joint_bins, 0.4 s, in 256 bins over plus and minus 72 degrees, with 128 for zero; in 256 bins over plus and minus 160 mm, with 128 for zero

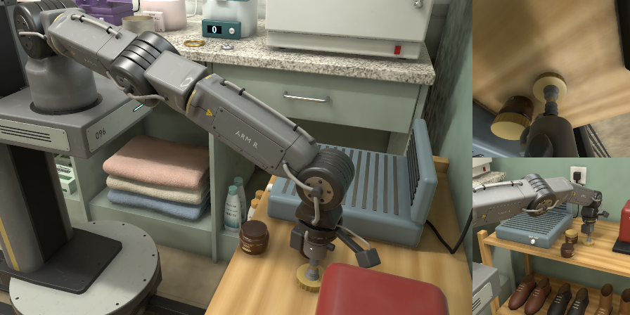R joints 26 89 32 29 -35 67 -172, 692 -201 14, 0 0 -100, -30 -95 0, 0. Torso joints 375. Camera 721 -706 523, -27 83 -49, 95 32 1

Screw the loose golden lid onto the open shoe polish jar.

138 102 127 172 128 115 139 0 128
